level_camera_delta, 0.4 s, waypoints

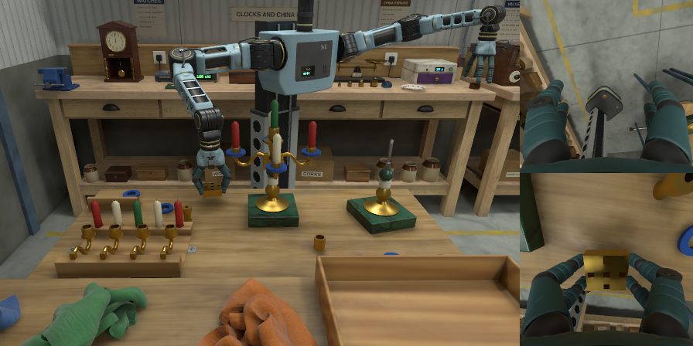R -145 522 1030, 1 100 0, -99 1 -15, 50, tips 18 -33 130, 19 34 131, -19 33 131, -19 -33 131. L 844 243 1445, 0 100 0, -14 0 -99, 112, tips 19 66 131, 19 -66 131, -19 -66 131, -19 66 131. Base. Camera 574, 0 42 91, 100 -1 0

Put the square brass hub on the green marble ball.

R453426418496552485485t500521494i500466489m500466488r500533489 L500500500500500500500t500500500r500500500 B500500500
